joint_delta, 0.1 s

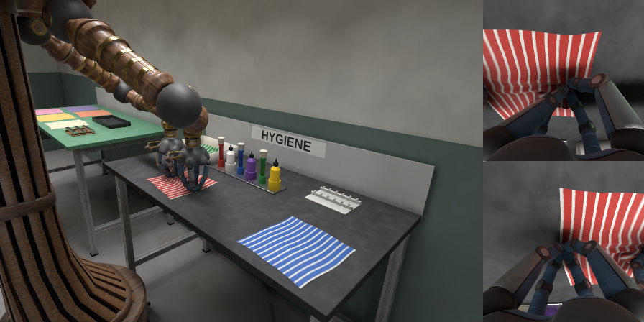R joints 80 66 -125 124 50 -78 14, 437 -319 22, 0 0 -100, 75 66 0, 1, tips 0 -11 183, 16 0 180, 2 10 181, -10 0 181. L joints 12 53 -101 100 52 -88 44, 451 -137 19, 1 0 -100, -66 75 0, 25, tips 0 25 179, -1 0 179, 1 -20 179, -19 0 180. Torso joints 462. Base. Camera -206 -1243 529, 66 67 -33, 72 -70 2

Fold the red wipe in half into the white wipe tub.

R498497497493500505497499t500516492i484500492m498480492r520500492 L500498499496502504497475t500475485i467500475m499535476r535500475 T499 B500500500
